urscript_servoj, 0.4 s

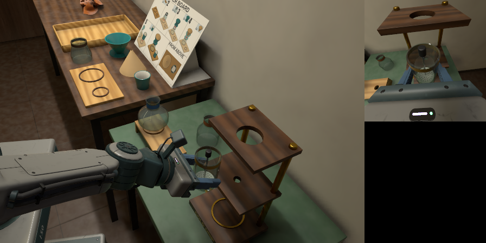R joints 83 48 82 134 27 -20 103, 572 -63 975, 83 23 -50, 27 -96 1, 57. Torso joints 463. Base. Camera 421 -467 1507, 15 73 -67, 99 -16 5
servoj([1.4573, 0.8432, 1.4270, 2.3461, 0.4777, -0.3563, 1.7979])
rq_move(122)
set_torso([0.463])
set_base([0.000, 0.000, 0.0000])

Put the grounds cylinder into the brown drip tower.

servoj([1.4265, 0.8496, 1.4145, 2.3250, 0.4804, -0.3738, 1.7993])
rq_move(144)
